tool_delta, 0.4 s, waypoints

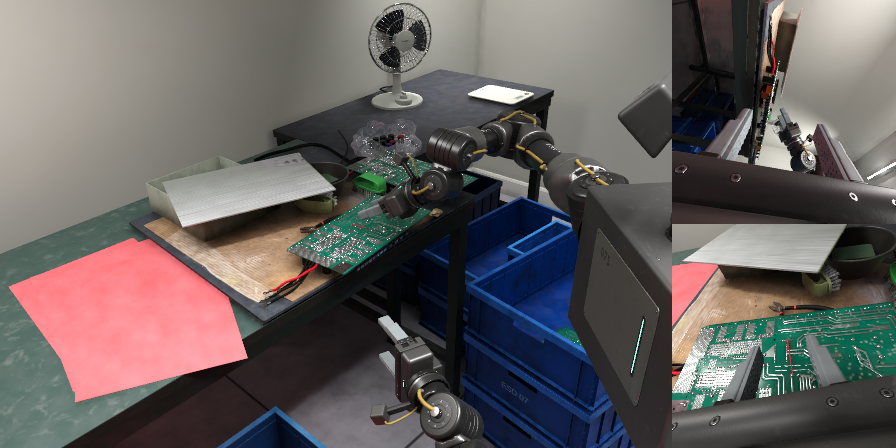R 41 674 1285, -73 50 46, 53 0 85, 50. L 47 706 843, -40 0 92, 0 -100 0, 70. Camera 772, -3 48 88, 100 6 0

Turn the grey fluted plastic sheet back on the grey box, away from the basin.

R545560550527495544500 L500500500
